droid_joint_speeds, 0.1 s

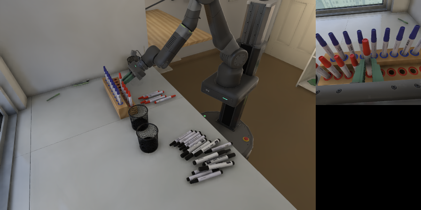R joints 26 41 98 -22 -20 16, 633 -320 937, 82 -27 -50, -31 -95 1, 12. Torso joints 397. Base. Camera 1084 435 1503, -51 -56 -65, -71 70 -4

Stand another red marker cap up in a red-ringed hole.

[0.00, 0.05, 0.00, 0.06, -0.05, -0.07, 1.00, 0.000, 0.000, 0.000, 0.00]
